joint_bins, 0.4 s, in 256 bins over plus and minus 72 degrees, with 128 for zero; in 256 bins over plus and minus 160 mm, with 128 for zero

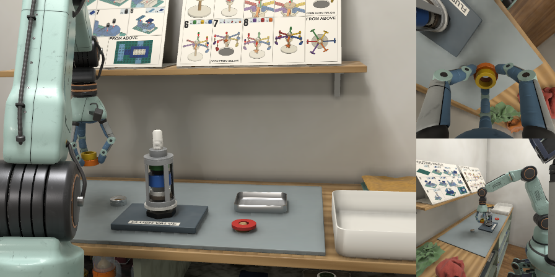R joints -23 10 99 -5 61 -82, 414 172 164, -1 0 -100, -29 96 0, 39, tips 0 -27 146, 24 14 146, -24 13 146. Torso joints 171. Base. Camera -663 -463 450, 94 29 -20, 29 -96 -3

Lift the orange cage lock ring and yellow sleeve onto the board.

121 136 130 126 118 164 42 128 128 128 128 128 128 128 128 128 128 128 128 128
